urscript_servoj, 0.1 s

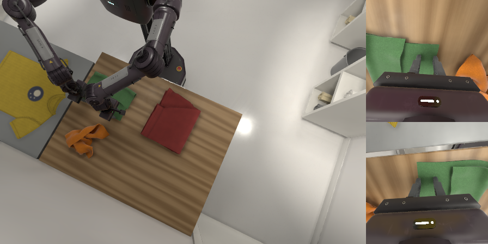R joints 93 18 -117 76 -66 9 61, 543 -105 866, 0 0 -100, -100 3 0, 32. L joints 93 12 -118 67 -65 13 56, 563 85 865, 0 0 -100, 100 -3 0, 31. Torso joints 754. Base. Camera 671 532 2011, -18 -7 -98, -39 92 0
servoj([1.6302, 0.3159, -2.0363, 1.3246, -1.1465, 0.1530, 1.0649]) # right
rq_move(181) # right
servoj([1.6227, 0.2121, -2.0599, 1.1781, -1.1386, 0.2226, 0.9709]) # left
rq_move(183) # left
set_torso([0.754])
set_base([0.000, 0.000, 0.0000])

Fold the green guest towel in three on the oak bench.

servoj([1.6259, 0.3124, -2.0379, 1.3192, -1.1435, 0.1525, 1.0639]) # right
rq_move(192) # right
servoj([1.6168, 0.2092, -2.0633, 1.1709, -1.1343, 0.2226, 0.9681]) # left
rq_move(193) # left
set_torso([0.753])
set_base([0.000, 0.000, -0.0001])
